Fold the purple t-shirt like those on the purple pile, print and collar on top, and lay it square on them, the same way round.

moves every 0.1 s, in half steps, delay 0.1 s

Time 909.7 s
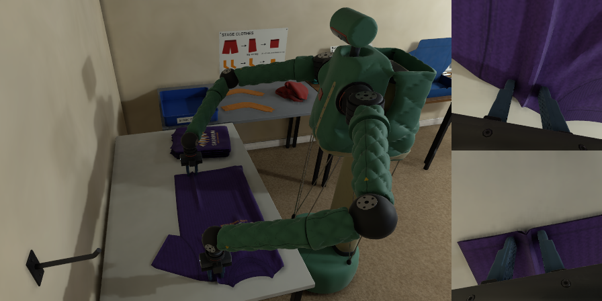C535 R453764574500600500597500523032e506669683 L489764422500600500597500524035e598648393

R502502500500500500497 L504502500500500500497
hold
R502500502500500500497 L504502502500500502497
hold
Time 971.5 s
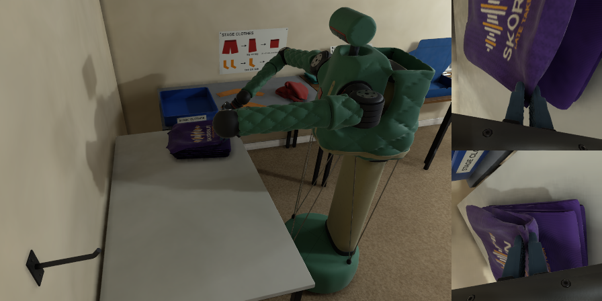C535 R488740677432573494573568506007e603664773 L493740623432573494573568506008e502649514

R522514499 L522514501e501516522
R518512497500500504500 L520510501500500504500e499508518
R514508496e508518498 L514506498500500504500
R510504498e516532496 L510506498
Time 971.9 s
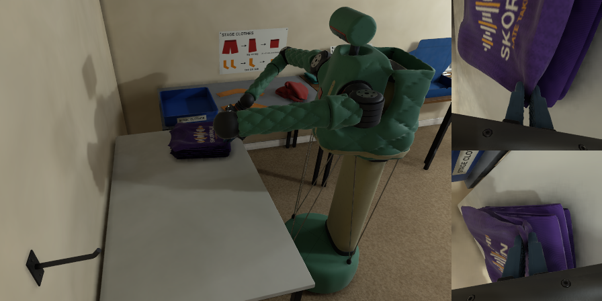C535 R493744677430571494571570506006e605664773 L497744623430572494571570506008e502651517

R508500500500500502500e520532497 L506500498
Re510522496
L504498498
hold
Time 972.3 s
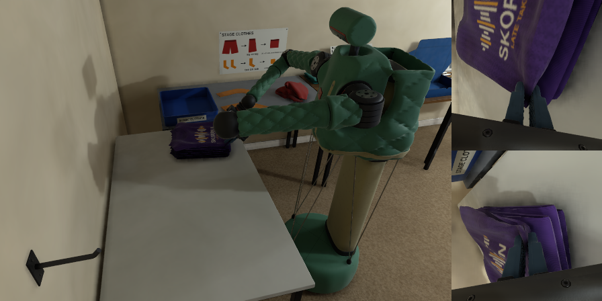C535 R494745677430571494571571506007e609668773 L498745623430571494571571506008e502652517

hold
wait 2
R502496500 L502496496
hold
hold
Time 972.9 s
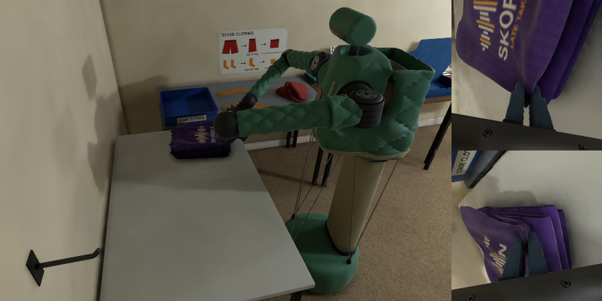C535 R494745677430571494570571506007e609668773 L498745623430571494571571506008e502653517

hold
R502498498
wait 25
R504496498 L506498496
R506496498e506516496 L508498496
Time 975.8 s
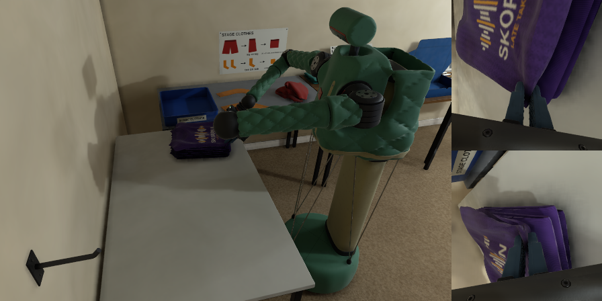C535 R494745677430571494571571506007e609668773 L498745623430571494571571506008e502652517

R510498496e512524496 L510498496
R514500496e516528494 L510498496
R510500496e512524496 L510500496
R508498498e512522496 L508498498
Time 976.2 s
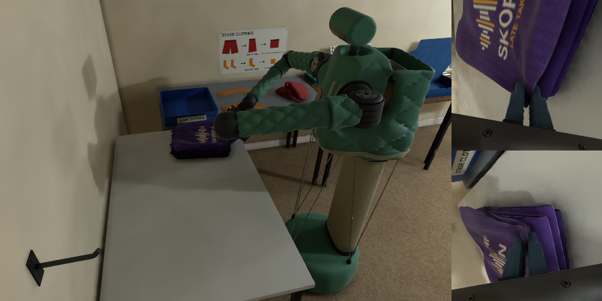C535 R495745677430571494571571506007e611671773 L500745622430571494571571506008e502653517

Re504516496 L506500498
hold
R502496498
hold
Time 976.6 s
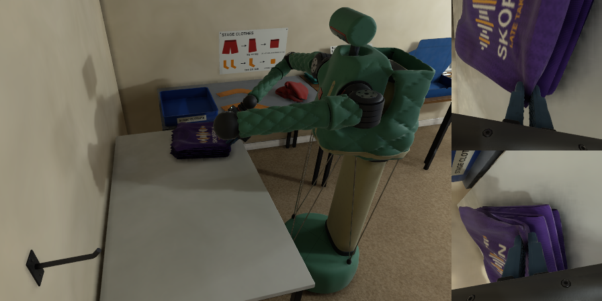C535 R496745677430571494570571506007e613672773 L501746622430571494571571506008e502653517

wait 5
R502498498500500500523 L502496498500500500521
hold
hold
hold
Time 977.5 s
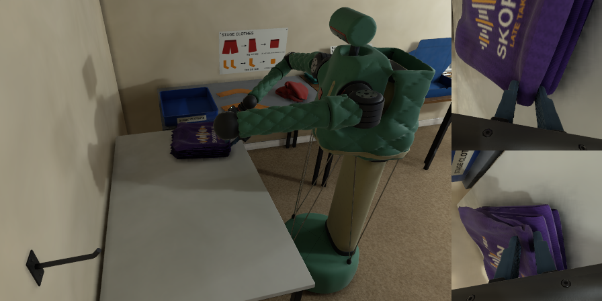C535 R496746677430571494571571506030e613673773 L501745622430571494571570506029e502653517

R502496498
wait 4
R506496498 L506496498
R510496498e508512498 L510496498
R516494500e514510498 L518494501
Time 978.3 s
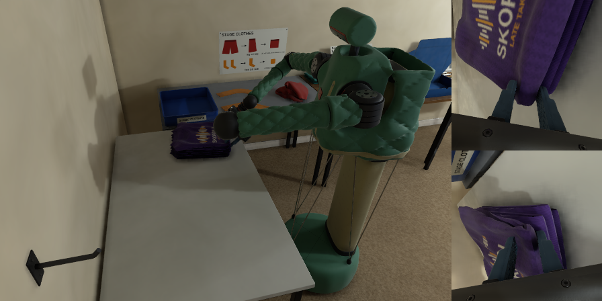C535 R496745677430571494571571506030e613672773 L501745622430571494571571506029e502653517

R522492501e514502500 L522492501
R526488501500500498500e510488504 L526488501
R528486499500500496500 L526488501502500496500
R524482499502500496500 L526484501502500494500
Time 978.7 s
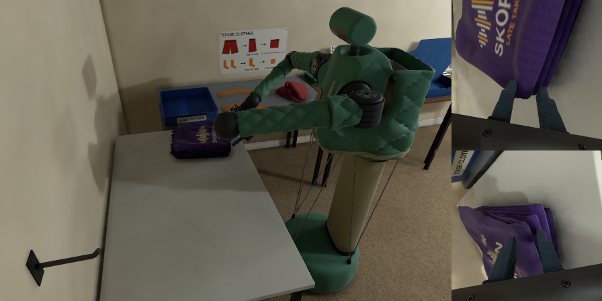C535 R501744677430572494571570506030e616671773 L505744623430571494571570506029e502653519

R522480501502500494500 L522480499500500492500
R522476501500500490500 L520476499500500490500
R520472501500500488500 L518474499500500488500
R514472498500500488500 L516474500500500488500
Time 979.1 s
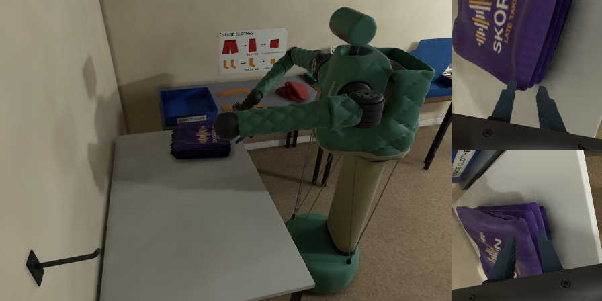C535 R505740678434575494575566506030e617665775 L510740623435576495575565506029e502653517

R512476498502500488500 L512476500502500488500
R508480500502500490500 L508480500502500492500
R506486498500500492500 L506486498500500494500
R504492498
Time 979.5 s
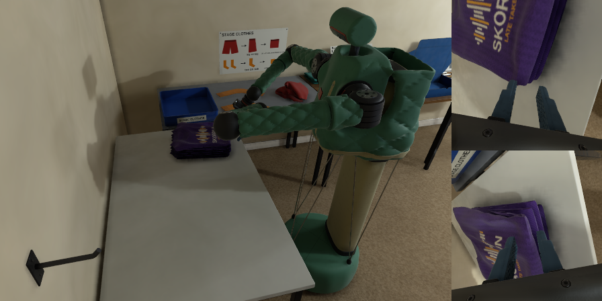C535 R507736678440580495580560507030e616661776 L512736623440580495580560507029e502652514

hold
hold
hold
R502492498500500498540 L502492496500500498540e500494504
R502486498500500498540 L502484496500500496540
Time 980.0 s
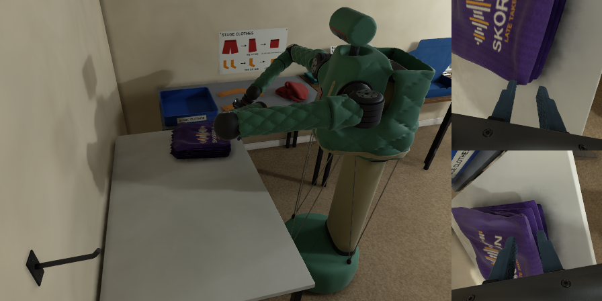C535 R507736678441581495581559507030e615660776 L512736623441581495580559507029e502651514

R502478498502500494540 L498474494502500494540
R502470498502500492540 L498466492502500490540
R500460498500500488540 L494454490502500486540
R498452500500500486537 L494446490500500484539
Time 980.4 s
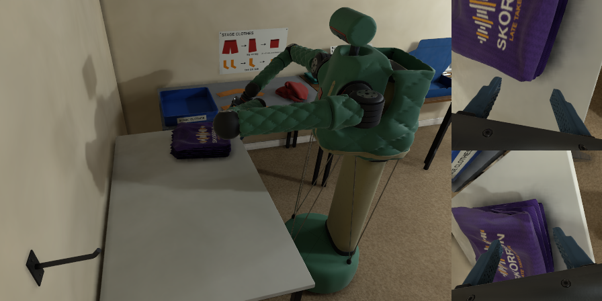C535 R507731678445584495583555507084e614659776 L511730622446584496584554507081e502648511

R496448500502500484500 L490440488501500482500
R494442500503500482500 L488434488503500480500e503468464
R492436498503500480500 L483428483503500478500
R490434500503500480500 L481428483503500478500
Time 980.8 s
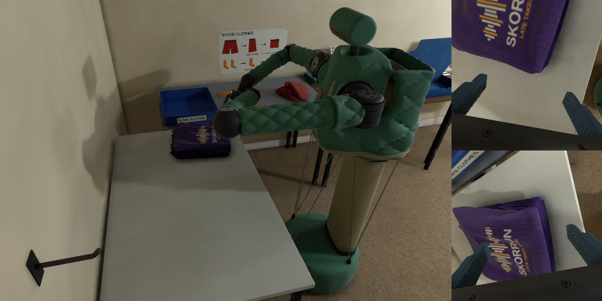C535 R506720678456590496589544507110e612659775 L509718620458591497590542508110e503642503

R486430500501500480500 L473424479501500480500
R484428500501500482500 L471428479500500484500
R482428499502500484500 L465428477500500486500
R478426501502500484500 L459424477502500486500
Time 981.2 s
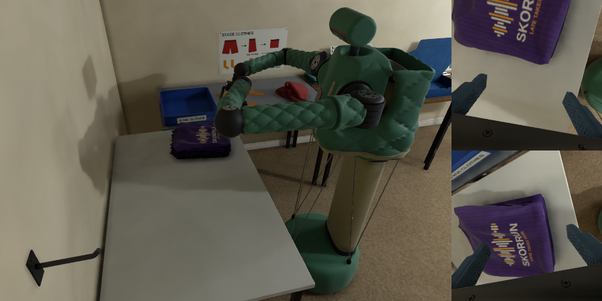C535 R502706678469595497595531508110e605665773 L502703616471596497595529508110e504635494

R474426501502500484500 L453426475502500486500e509470468
R470426501502500486500 L449430474500500486500
R468428501502500486500 L445430472500498486500
R466430503502500486500 L445432474502498486500
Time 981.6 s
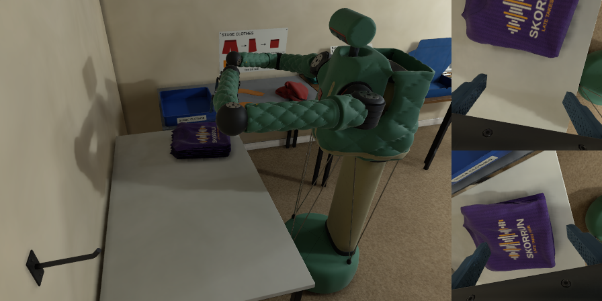C535 R496692679480598498598521508110e592672768 L492689611481598498598519508110e507629487

R466434501500500486500e425506466 L443438472502500488500
R466438501500500486500e433476476 L443444474500500490500
R466440503502500488500e440456484 L443448474500500490500
R468446503502500490500e446452486 L445454476500500490500
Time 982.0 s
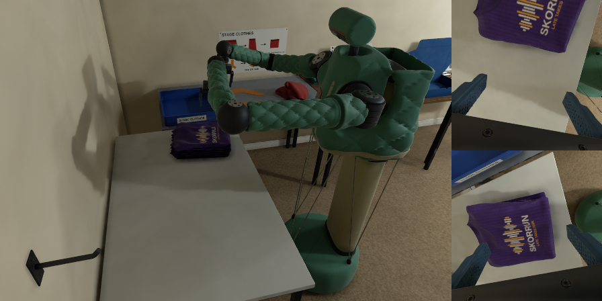C535 R488679680490600499599510509110e578672763 L479676606490600499599510509110e508624482

R470452501500500490500e452458487 L449460478500500490500
R472458501500500492500e458466487 L455466481500500492500
R476464501500500494500e466468489 L461470481502500494500
R482470501502500494500e472470491 L468476485502500496500
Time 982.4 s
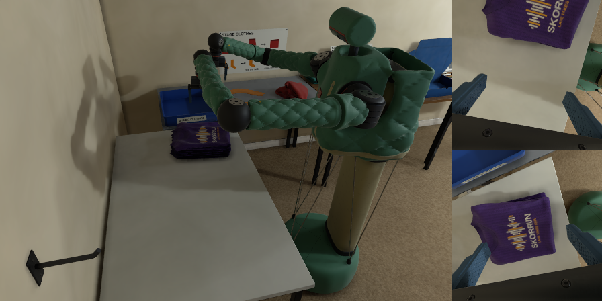C535 R481670680497600499600503509110e569662761 L468669602498600499600503509110e509622482

R488478502e474476489 L478482487500500496500
R494486498500500498500e486486496 L488490492
L494492496
hold
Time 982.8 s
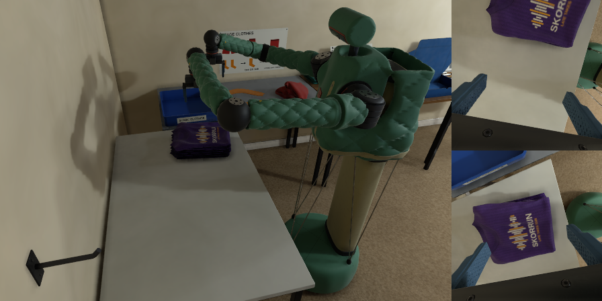C535 R479666681500600500600500509110e566655760 L463666600500600500600500509110e509621482

hold
R502496498
hold
hold
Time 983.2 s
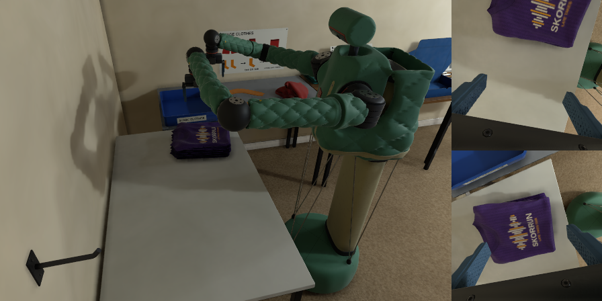C535 R479666681500600500600500509110e566655760 L463666600500600500600500509110e509621482

hold
hold
hold
hold
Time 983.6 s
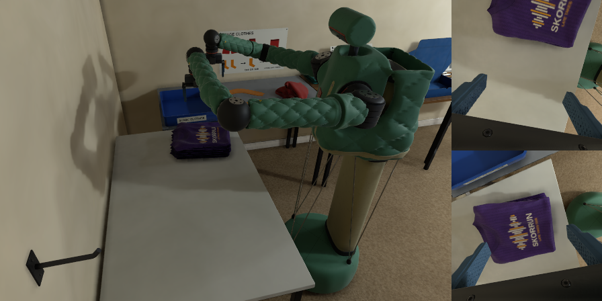C535 R479666681500600500600500509110e566655760 L463666600500600500600500509110e509621482

done
